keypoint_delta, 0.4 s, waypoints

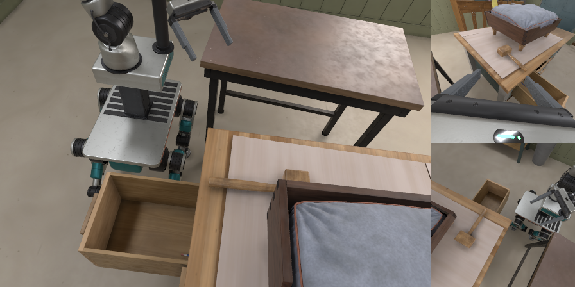R 27 565 751, 51 54 -67, -80 0 -61, 128. Camera 1171, 6 82 57, 100 -7 0

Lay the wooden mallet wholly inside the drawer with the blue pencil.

R502507482495497498516495504
